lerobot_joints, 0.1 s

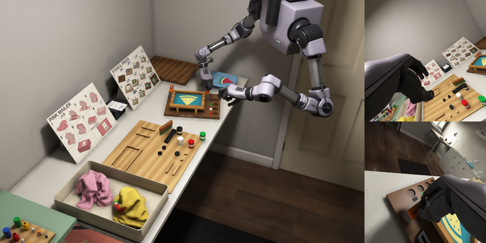R joints -20 44 89 83 -74 -104, 230 -434 98, 0 -1 -100, -1 100 -1, 22, tips 14 28 124, 22 64 125, 5 65 125, -11 40 61, -27 38 55. L joints -9 31 136 64 -57 -25, 434 180 411, 34 -41 -84, -54 65 -54, 40, tips 15 -19 124, 23 -74 126, 5 -74 125, -11 -40 66, -27 -38 59. Torso joints 763. Base. Camera 1238 1596 1450, -30 -75 -59, -93 37 1
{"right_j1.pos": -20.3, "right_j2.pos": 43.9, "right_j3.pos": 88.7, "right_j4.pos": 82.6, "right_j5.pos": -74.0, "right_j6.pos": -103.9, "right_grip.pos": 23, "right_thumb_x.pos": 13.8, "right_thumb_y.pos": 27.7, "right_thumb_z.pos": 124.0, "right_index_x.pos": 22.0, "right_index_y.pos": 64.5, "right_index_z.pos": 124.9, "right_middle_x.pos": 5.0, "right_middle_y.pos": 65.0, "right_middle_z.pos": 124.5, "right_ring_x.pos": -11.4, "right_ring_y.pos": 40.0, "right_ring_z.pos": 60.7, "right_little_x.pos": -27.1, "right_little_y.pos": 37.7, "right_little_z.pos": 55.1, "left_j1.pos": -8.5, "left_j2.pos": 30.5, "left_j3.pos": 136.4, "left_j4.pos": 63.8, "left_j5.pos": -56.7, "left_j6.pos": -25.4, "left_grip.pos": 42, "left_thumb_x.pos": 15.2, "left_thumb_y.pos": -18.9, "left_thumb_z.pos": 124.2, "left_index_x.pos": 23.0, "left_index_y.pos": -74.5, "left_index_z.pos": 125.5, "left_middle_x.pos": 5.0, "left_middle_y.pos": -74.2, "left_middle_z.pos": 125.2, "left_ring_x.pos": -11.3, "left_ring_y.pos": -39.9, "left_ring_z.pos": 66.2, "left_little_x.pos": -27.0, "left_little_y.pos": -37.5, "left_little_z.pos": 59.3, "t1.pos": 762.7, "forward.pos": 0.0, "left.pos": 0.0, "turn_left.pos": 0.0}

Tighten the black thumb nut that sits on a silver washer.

{"right_j1.pos": -32.7, "right_j2.pos": 48.7, "right_j3.pos": 95.7, "right_j4.pos": 88.9, "right_j5.pos": -45.7, "right_j6.pos": -80.4, "right_grip.pos": 8, "right_thumb_x.pos": 16.0, "right_thumb_y.pos": 41.9, "right_thumb_z.pos": 120.2, "right_index_x.pos": 22.1, "right_index_y.pos": 59.0, "right_index_z.pos": 123.7, "right_middle_x.pos": 5.0, "right_middle_y.pos": 59.8, "right_middle_z.pos": 122.6, "right_ring_x.pos": -11.4, "right_ring_y.pos": 40.0, "right_ring_z.pos": 58.5, "right_little_x.pos": -27.1, "right_little_y.pos": 38.7, "right_little_z.pos": 53.1, "left_j1.pos": -8.6, "left_j2.pos": 30.5, "left_j3.pos": 136.4, "left_j4.pos": 63.7, "left_j5.pos": -56.7, "left_j6.pos": -25.4, "left_grip.pos": 42, "left_thumb_x.pos": 15.2, "left_thumb_y.pos": -19.7, "left_thumb_z.pos": 124.5, "left_index_x.pos": 23.4, "left_index_y.pos": -73.8, "left_index_z.pos": 125.6, "left_middle_x.pos": 5.0, "left_middle_y.pos": -74.0, "left_middle_z.pos": 125.2, "left_ring_x.pos": -11.5, "left_ring_y.pos": -40.2, "left_ring_z.pos": 66.0, "left_little_x.pos": -27.3, "left_little_y.pos": -37.7, "left_little_z.pos": 59.0, "t1.pos": 762.6, "forward.pos": 0.1, "left.pos": 0.1, "turn_left.pos": 0.0}
